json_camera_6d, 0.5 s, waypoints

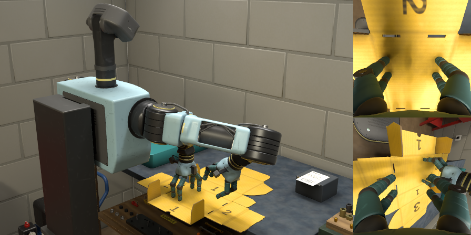R 140 242 1582, -43 63 65, -56 -75 35, 63, tips 19 -40 131, 19 39 131, -19 40 131, -19 -40 131. L 39 293 1740, 1 95 30, 72 -22 66, 89, tips 19 53 131, 19 -52 131, -19 -53 131, -19 53 131. Base. Camera 1669, -1 -95 -30
{"right": {"position": [0.140, 0.242, 1.582], "rotation": [-0.709, 0.213, -0.673, -0.561, -0.748, 0.354], "gripper": 0.063, "thumb": [0.019, -0.040, 0.131], "index": [0.019, 0.039, 0.131], "middle": [-0.019, 0.040, 0.131], "ring": [-0.019, -0.040, 0.131]}, "left": {"position": [0.039, 0.293, 1.740], "rotation": [-0.699, -0.211, 0.683, 0.715, -0.219, 0.664], "gripper": 0.089, "thumb": [0.019, 0.053, 0.131], "index": [0.019, -0.052, 0.131], "middle": [-0.019, -0.053, 0.131], "ring": [-0.019, 0.053, 0.131]}, "base": [0.000, 0.000, 0.000]}

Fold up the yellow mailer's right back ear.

{"right": {"position": [0.271, 0.259, 1.634], "rotation": [-0.712, 0.218, -0.668, -0.562, -0.747, 0.356], "gripper": 0.064, "thumb": [0.019, -0.040, 0.131], "index": [0.019, 0.040, 0.131], "middle": [-0.019, 0.039, 0.131], "ring": [-0.019, -0.040, 0.131]}, "left": {"position": [0.037, 0.297, 1.742], "rotation": [-0.699, -0.211, 0.683, 0.714, -0.254, 0.652], "gripper": 0.091, "thumb": [0.018, 0.053, 0.132], "index": [0.019, -0.054, 0.131], "middle": [-0.019, -0.053, 0.132], "ring": [-0.019, 0.052, 0.131]}, "base": [0.000, 0.000, 0.000]}
